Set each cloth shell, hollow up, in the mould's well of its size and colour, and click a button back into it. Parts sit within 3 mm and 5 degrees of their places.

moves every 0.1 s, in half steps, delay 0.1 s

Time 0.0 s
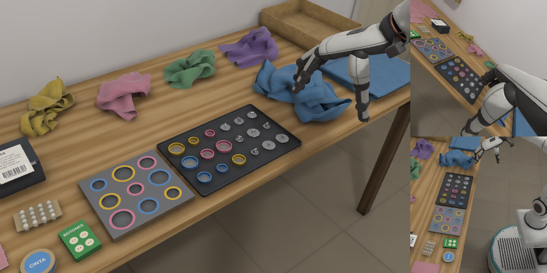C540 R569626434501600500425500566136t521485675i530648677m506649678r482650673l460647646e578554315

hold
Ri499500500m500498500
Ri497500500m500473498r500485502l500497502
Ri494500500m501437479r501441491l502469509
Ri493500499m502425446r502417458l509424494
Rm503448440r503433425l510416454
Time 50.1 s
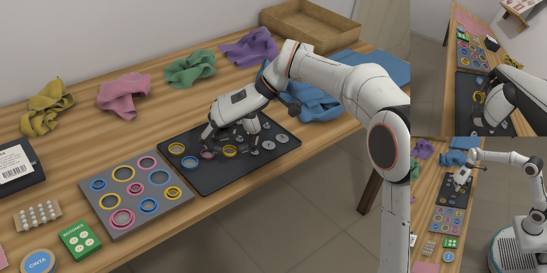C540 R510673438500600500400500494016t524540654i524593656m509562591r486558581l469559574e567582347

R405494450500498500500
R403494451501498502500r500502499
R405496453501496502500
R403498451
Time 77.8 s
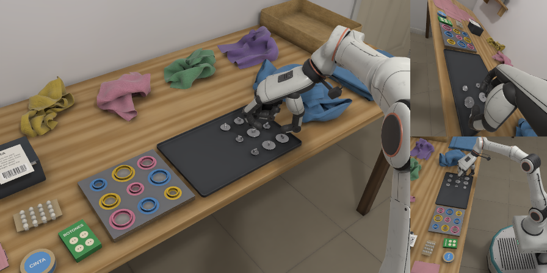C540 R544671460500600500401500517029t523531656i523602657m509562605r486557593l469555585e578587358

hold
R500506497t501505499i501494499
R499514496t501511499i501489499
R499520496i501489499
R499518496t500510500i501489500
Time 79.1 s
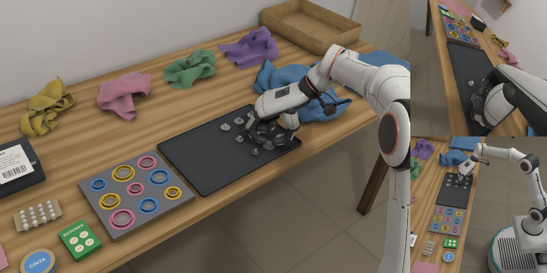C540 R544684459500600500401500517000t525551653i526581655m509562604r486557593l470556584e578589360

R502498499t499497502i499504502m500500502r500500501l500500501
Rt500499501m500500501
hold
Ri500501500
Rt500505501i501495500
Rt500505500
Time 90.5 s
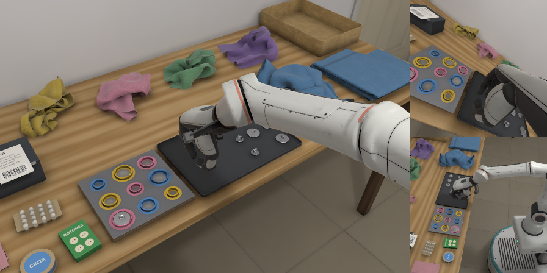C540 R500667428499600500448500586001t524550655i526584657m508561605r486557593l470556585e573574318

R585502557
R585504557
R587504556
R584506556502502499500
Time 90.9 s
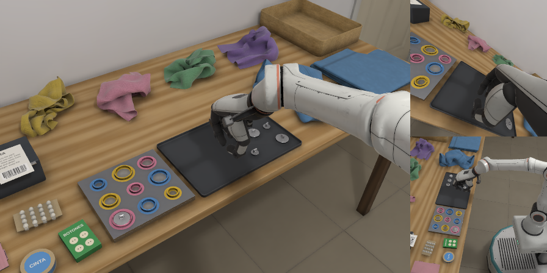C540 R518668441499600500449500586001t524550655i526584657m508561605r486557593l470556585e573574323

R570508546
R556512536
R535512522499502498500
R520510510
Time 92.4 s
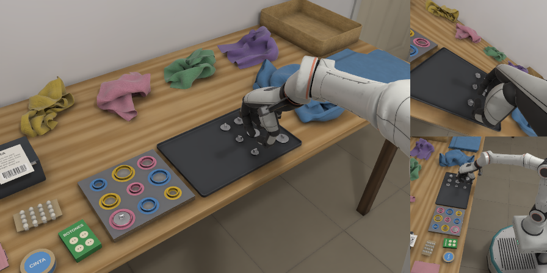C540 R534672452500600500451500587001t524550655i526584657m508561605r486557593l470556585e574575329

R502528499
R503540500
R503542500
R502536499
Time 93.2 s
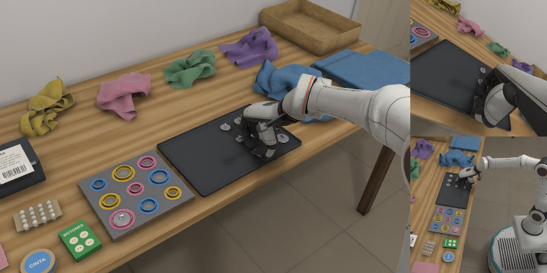C540 R534683452500600499451500587002t524550655i527584657m508561605r486557593l470556585e573576333

Ri499500500
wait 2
Rt500505500i500495500
hold
Ri500494500
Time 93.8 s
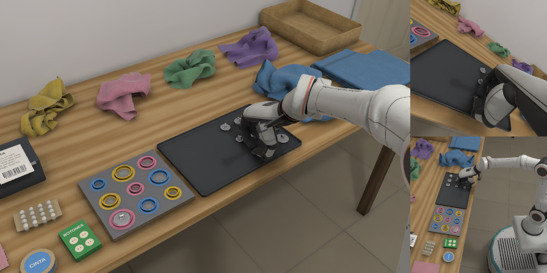C540 R534683452500600500451500587000t524552655i526582657m508561605r486557593l470556585e573576333

Rt500504500i500494500
Ri501494499
Rt500500499i500498498
Rt501502498i501497497m500501497r500500497l500500497
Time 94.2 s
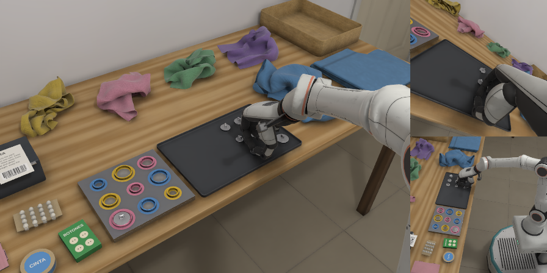C540 R534683452500600500451500587000t524555655i526578658m509561605r486557593l470556585e573576333

Rm500500495r500500496l501500496
R500494497t500503498i500496498r500500496
R500486497m500500495r500500496l501501496
R500472500m500500496r500500496
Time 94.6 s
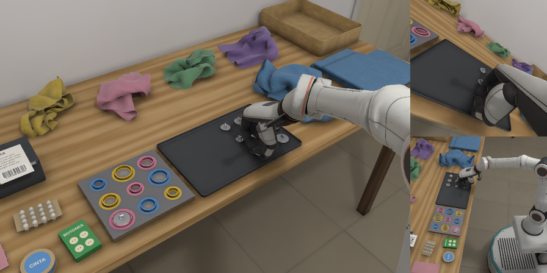C540 R534682452500600500451500587000t525555654i526577656m509561600r486557589l470556581e573576332

R500458500m500500496r500501496l500501497
R490450490m500500496r500501496l500501497
R471450477
R449460463500498500500m500501497r499501497l500501497
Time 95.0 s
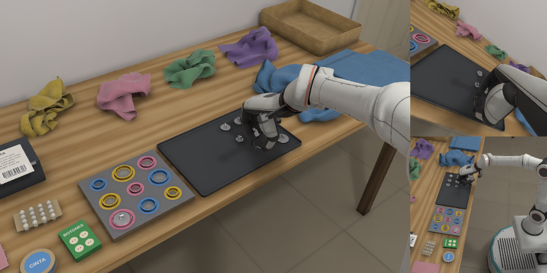C540 R533674451500600500451500587000t524555654i526577656m509562595r486558584l470557576e573575328

R432474450
R425488443499498498500m500501498r499502498
R423494440
R423496440500498500500
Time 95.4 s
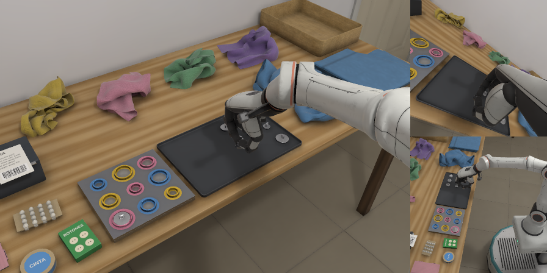C540 R518669440500600500450500586000t524555654i526577656m509563592r486559581l469558574e573574320

R424498441
R422498443498498501500
R422502443498498501500
R424504441
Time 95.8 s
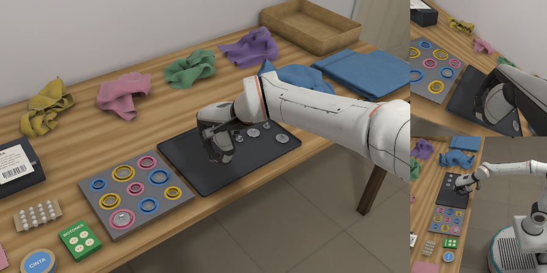C540 R501669427501600500449500586000t524555654i526577656m509563592r485560581l469558574e573574316

R424506441498498501500
R431508448
R445514461498498501500
R463516472500498503500
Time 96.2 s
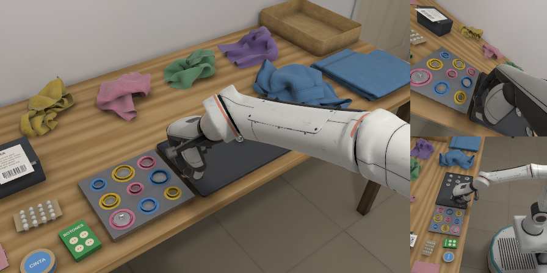C540 R485670415501600500448500585000t524555654i526577656m509563592r485560581l469558574e572574316

R478516484
R490510490
hold
hold
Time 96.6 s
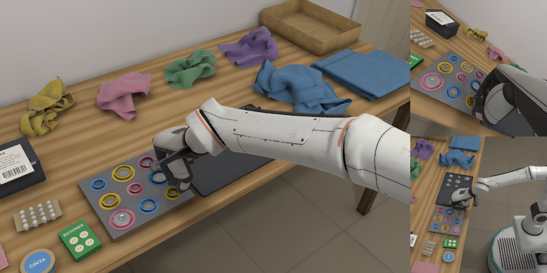C540 R480673412500600500447500585000t524555654i526577656m509563592r485560581l469558574e571574317

hold
hold
hold
R504500502
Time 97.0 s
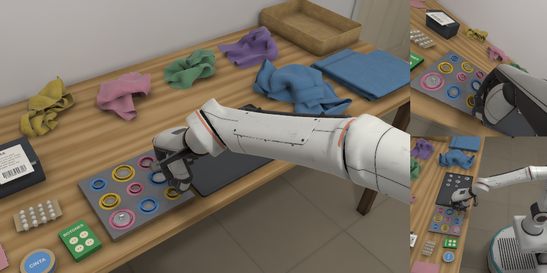C540 R481673412500600500447500585000t524555654i526577656m509563592r485560581l469558574e571574317

hold
hold
hold
R500508497
R499518496
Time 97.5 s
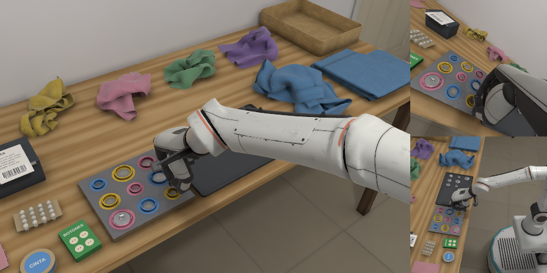C540 R481673412500600500447500585000t524555654i526577656m509563592r485560581l469558574e571574317

R498524497
R499520498
R502514499
R502510499
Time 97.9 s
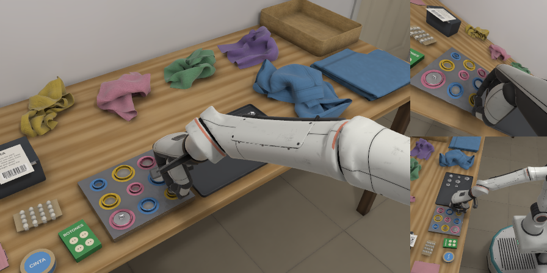C540 R480678411500600500447500585000t524555654i526577656m509563592r485560581l469558574e570574318

hold
hold
hold
R503500500t500502500i500499500
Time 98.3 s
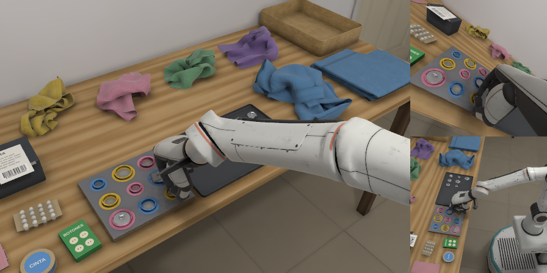C540 R480679411500600500447500585000t524555654i526577656m509563592r485560581l469558574e569574318

Rt500501500i500499500
R500498500t500499500i500501500
R500492500t500498499i500502499
R502484499t500497499i500502499
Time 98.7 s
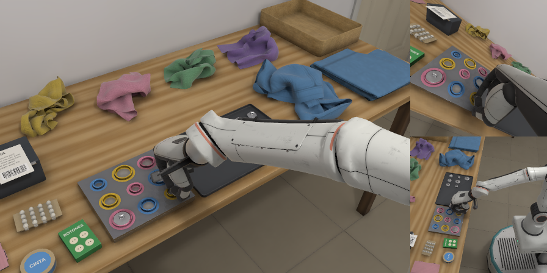C540 R480679412500600500447500585000t524554654i526578657m509563592r485560581l469558574e569574318

R500476500t500497500i500503500
R497478507i499504500m500500503r500499502l500499502
R492484513m500501505
R490496514t500499501m500499510r500498508l501498508
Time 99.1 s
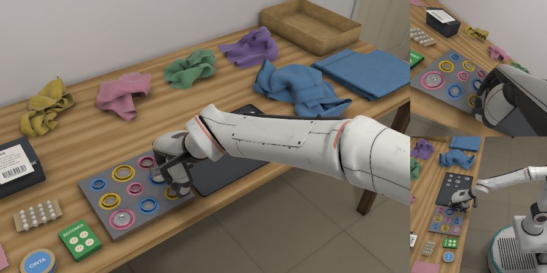C540 R480675413500600500447500585001t524551654i526582656m509563593r486559582l469558575e569574318

R493504510i500501500
R496512505m500500503r500500505l500500504
R500516503m500500503r500500503l500500503
R502522499m500500503r500500503
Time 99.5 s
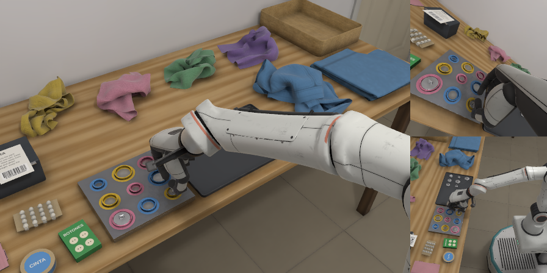C540 R478677415500600500447500585002t524550655i525584656m509562601r486558590l469556582e567574320

R502526496r500500503
R503534493m500500502r500500502
R504542495t501497503l501500501
R502548496
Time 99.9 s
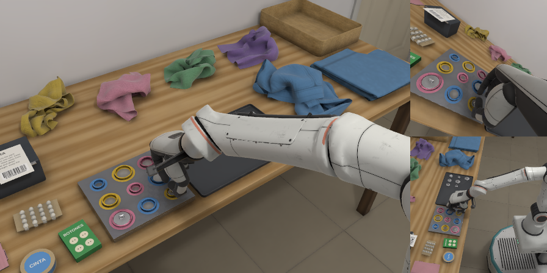C540 R478679414499600500447499585000t523552650i526584656m509562605r486558593l469556584e567574321

R502554496t502496506
R502554496
Rt503495510
Rt504494512
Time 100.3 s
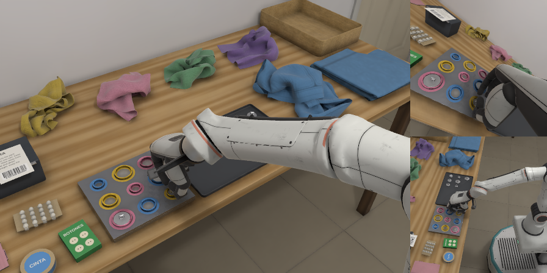C540 R478680413499600500447499585000t522553646i526584656m509562605r486558594l470556585e567574321

Rt505493513
R503546500t505492514
R498526501t506491514
R494504502t506491513
R492482503500500497500t506491512
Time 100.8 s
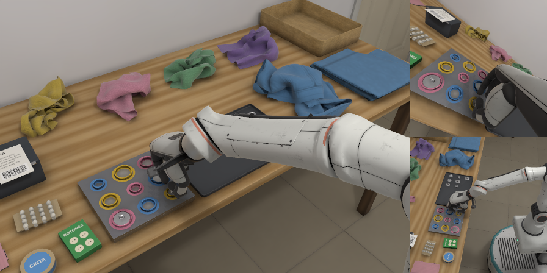C540 R478678414499600500447500585000t523551653i526584656m509562605r486558594l470556585e567575321

R498462504t505491509
R505458511503504500500t502495504
R516464523501510502500t498504495
R537476545500514500500t496507492
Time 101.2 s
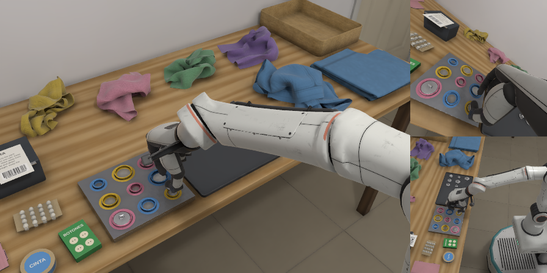C540 R477671416500600500448500586009t529542663i526584656m509562605r486558594l470556585e568574320

R554482569500516500500t496506493
R561490579500518500500
R561494579502520499500
R563494578502520499500
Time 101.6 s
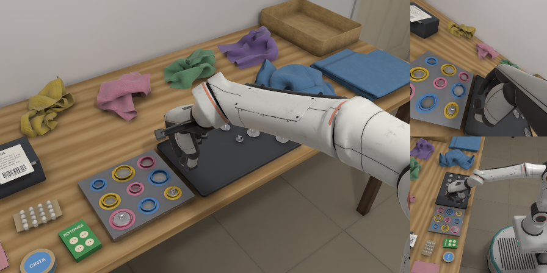C540 R489668431500600499459501591002t524550655i526584656m509562605r486558594l470556585e567575324

R563496578502518499500
R561496579502518499500
R563498581502520499500
R561500579502518499500
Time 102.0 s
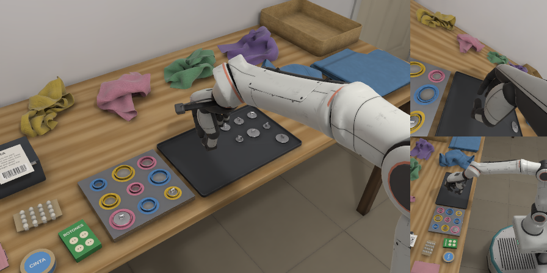C540 R502667448500600499473501596002t524550655i526584656m509562605r486558594l470556585e565577332

R561500579502518499500
R563500578503520498500
R563500578504520499500
R561500579503518500500
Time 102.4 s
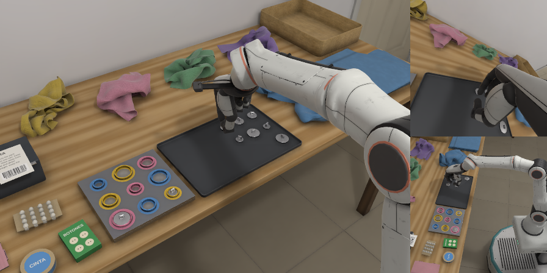C540 R515667466500600499487501599002t524550655i526584656m509562605r486558594l470556585e564580342

R561500579502518499500
R560504577502520499500
R558506574503520498500
R550508563503518498500
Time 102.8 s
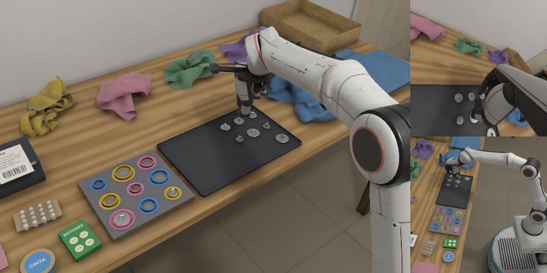C540 R528668483499600499501501600002t524550655i526584656m509562605r486558594l470556585e564586355

R539508548502518499500
R525510531502514499500
R513510518503510498500
R505504507
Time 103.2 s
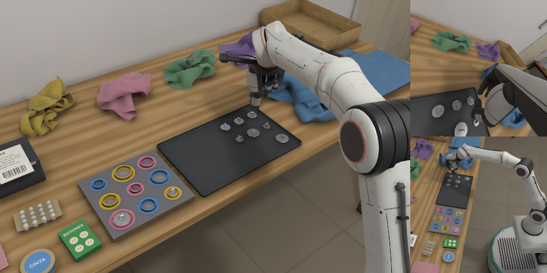C540 R536671493500600499513501599002t524550655i526584656m509562605r486558594l470556585e564591361

hold
hold
hold
hold
